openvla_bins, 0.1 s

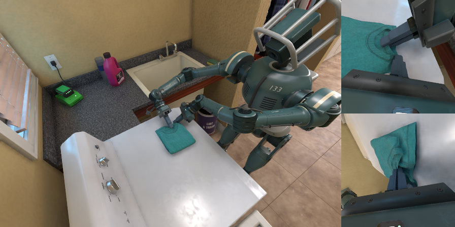R 2 75 932, 46 89 -5, -26 19 95, 2. L 30 52 969, -70 60 38, -21 -69 69, 0. Base. Camera 1686, -8 -70 -71

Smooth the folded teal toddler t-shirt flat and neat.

128 128 128 128 128 128 0 128 128 128 128 128 128 0 128 128 128
